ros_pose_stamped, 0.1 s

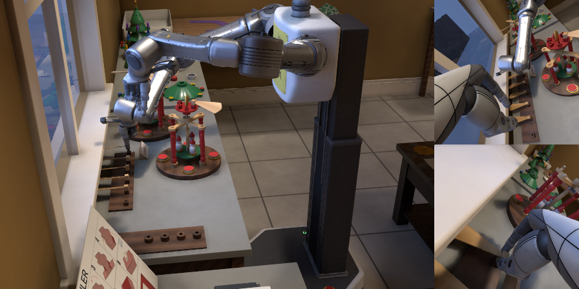R 702 -120 55, 0 0 -100, 0 -100 0, 1, tips 16 38 134, 18 63 135, 7 48 74, -11 43 66. L 615 259 372, 0 0 -100, -34 94 0, 9, tips 15 -32 135, 16 -68 135, 7 -47 80, -11 -43 71. Base. Camera 543 1747 1015, -9 -88 -47, -99 12 -2
right_pose: {position: {x: 0.7018, y: -0.1202, z: 0.0546}, orientation: {x: 1.000, y: 0.001, z: -0.002, w: 0.002}}
right_gripper: {position: 0.0014}
right_thumb: {thumb_x: 0.0165, thumb_y: 0.0378, thumb_z: 0.1340}
right_index: {index_x: 0.0175, index_y: 0.0632, index_z: 0.1347}
right_middle: {middle_x: 0.0073, middle_y: 0.0476, middle_z: 0.0737}
right_ring: {ring_x: -0.0106, ring_y: 0.0434, ring_z: 0.0657}
left_pose: {position: {x: 0.6152, y: 0.2589, z: 0.3719}, orientation: {x: 0.174, y: -0.985, z: 0.001, w: 0.001}}
left_gripper: {position: 0.0093}
left_thumb: {thumb_x: 0.0154, thumb_y: -0.0320, thumb_z: 0.1348}
left_index: {index_x: 0.0164, index_y: -0.0685, index_z: 0.1352}
left_middle: {middle_x: 0.0068, middle_y: -0.0466, middle_z: 0.0798}
left_ring: {ring_x: -0.0107, ring_y: -0.0434, ring_z: 0.0710}
base: {forward: 0.0000, left: 0.0000, turn_left: 0.000}

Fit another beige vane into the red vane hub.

right_pose: {position: {x: 0.7010, y: -0.1198, z: 0.0606}, orientation: {x: 1.000, y: 0.001, z: -0.002, w: 0.003}}
right_gripper: {position: 0.0000}
right_thumb: {thumb_x: 0.0175, thumb_y: 0.0478, thumb_z: 0.1310}
right_index: {index_x: 0.0189, index_y: 0.0537, index_z: 0.1314}
right_middle: {middle_x: 0.0073, middle_y: 0.0476, middle_z: 0.0707}
right_ring: {ring_x: -0.0106, ring_y: 0.0444, ring_z: 0.0627}
left_pose: {position: {x: 0.6151, y: 0.2589, z: 0.3720}, orientation: {x: 0.175, y: -0.985, z: 0.001, w: 0.000}}
left_gripper: {position: 0.0096}
left_thumb: {thumb_x: 0.0151, thumb_y: -0.0319, thumb_z: 0.1348}
left_index: {index_x: 0.0163, index_y: -0.0690, index_z: 0.1352}
left_middle: {middle_x: 0.0063, middle_y: -0.0470, middle_z: 0.0794}
left_ring: {ring_x: -0.0107, ring_y: -0.0433, ring_z: 0.0712}
base: {forward: 0.0000, left: -0.0001, turn_left: 0.000}
